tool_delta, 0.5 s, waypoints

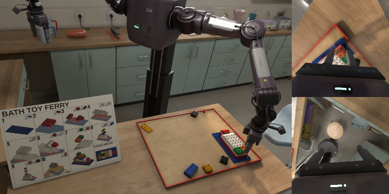R -510 417 1068, 0 100 0, -80 0 61, 110. L 526 705 658, 0 100 0, -46 0 -89, 38. Base. Camera 779, 5 57 82, 100 -8 0

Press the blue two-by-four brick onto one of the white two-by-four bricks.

R500501500500500500500 L446561487500500510522 B500500500
